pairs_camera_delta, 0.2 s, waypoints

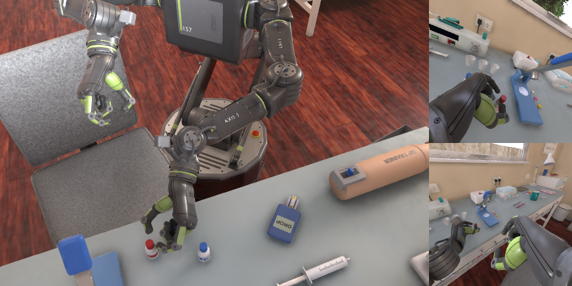R -204 -50 750, 43 83 35, -56 55 -62, 21, tips 17 22 106, 16 73 108, 6 44 74, -10 41 66, -22 40 59. L -128 200 712, -67 74 2, -62 -58 52, 15, tips 17 -26 107, 17 -68 108, 6 -44 74, -10 -40 66, -22 -39 60. Camera 720, -1 -65 -76

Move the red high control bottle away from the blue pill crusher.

R: position x=+1 y=+1 z=+0 grip=+1 thumb thumb_x=+1 thumb_y=-1 thumb_z=+0 index index_x=+0 index_y=+0 index_z=+0 middle middle_x=+0 middle_y=+0 middle_z=+0 ring ring_x=+0 ring_y=+0 ring_z=+0 little little_x=+0 little_y=+0 little_z=-1 | L: position x=-3 y=+3 z=-1 rotation rx=+0.0 ry=+0.0 rz=-0.1 grip=-1 thumb thumb_x=+0 thumb_y=+0 thumb_z=+0 index index_x=+0 index_y=+0 index_z=+0 middle middle_x=+0 middle_y=+0 middle_z=+0 ring ring_x=+0 ring_y=+0 ring_z=-1 little little_x=+0 little_y=-1 little_z=-1
